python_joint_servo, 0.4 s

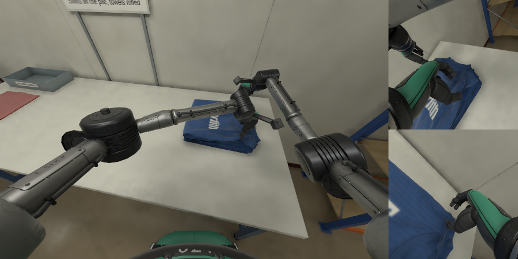R joints 60 17 -26 50 27 -58 6, 725 -252 910, 7 0 -100, 100 3 7, 40, tips 15 20 125, 24 75 126, 6 74 125, -10 40 66, -22 40 59. L joints 76 -4 -85 70 48 -58 39, 500 -217 911, 1 -1 -100, -75 66 -1, 44, tips 15 -17 124, 24 -76 125, 6 -76 125, -10 -40 66, -21 -39 60. Torso joints 289. Base. Head 0 43. Camera 117 0 1343, 67 0 -74, 0 -100 0
right.servo_j([1.041, 0.305, -0.448, 0.874, 0.469, -1.015, 0.113])
right.gripper.move(0.040)
right.move_thumb(0.015, 0.020, 0.125)
right.move_index(0.024, 0.075, 0.126)
right.move_middle(0.006, 0.074, 0.125)
right.move_ring(-0.010, 0.040, 0.066)
right.move_little(-0.022, 0.040, 0.059)
left.servo_j([1.329, -0.071, -1.491, 1.216, 0.845, -1.007, 0.674])
left.gripper.move(0.044)
left.move_thumb(0.015, -0.017, 0.124)
left.move_index(0.024, -0.076, 0.125)
left.move_middle(0.006, -0.076, 0.125)
left.move_ring(-0.010, -0.040, 0.066)
left.move_little(-0.021, -0.039, 0.060)
torso.move(0.289)
base.move(0.000, 0.000, 0.000)
head.move(0.001, 0.752)

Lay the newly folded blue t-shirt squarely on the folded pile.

right.servo_j([1.060, 0.314, -0.442, 0.908, 0.472, -1.067, 0.118])
right.gripper.move(0.043)
right.move_thumb(0.015, 0.017, 0.125)
right.move_index(0.024, 0.076, 0.125)
right.move_middle(0.006, 0.076, 0.125)
right.move_ring(-0.010, 0.040, 0.065)
right.move_little(-0.021, 0.039, 0.059)
left.servo_j([1.356, -0.068, -1.463, 1.235, 0.869, -1.046, 0.664])
left.gripper.move(0.043)
left.move_thumb(0.015, -0.018, 0.124)
left.move_middle(0.007, -0.077, 0.125)
left.move_ring(-0.010, -0.040, 0.065)
head.move(-0.001, 0.751)
